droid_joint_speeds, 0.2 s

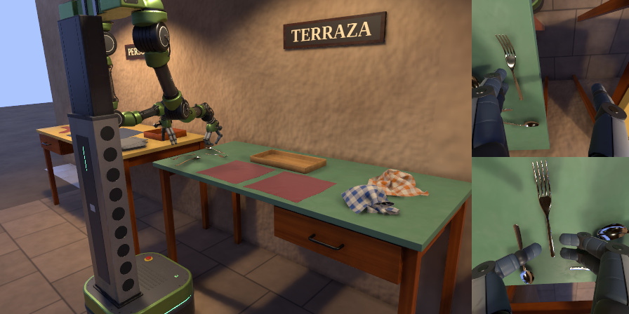R joints -28 24 64 -22 -54 -144, 622 23 870, 0 0 -100, -100 1 0, 24, tips 0 -21 129, 12 21 130, -12 21 130. L joints -5 -6 107 -40 -92 -97, 457 258 900, 9 0 -100, 17 99 1, 126, tips 0 75 145, 12 -74 147, -12 -74 147. Torso joints 728. Base. Camera -795 -1520 1355, 70 67 -26, 68 -73 -4

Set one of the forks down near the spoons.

[0.00, 0.01, -0.08, -0.03, 0.05, 0.06, 0.80, 0.000, 0.000, 0.000, 0.000, 0.000, 0.000, 0.000, 0.000, 0.000, 0.00, 0.00, 0.00, 0.00, 0.00, 0.00, 0.00, 0.000, 0.000, 0.000, 0.000, 0.000, 0.000, 0.000, 0.000, 0.000, 0.000, 0.000, 0.000, 0.00]
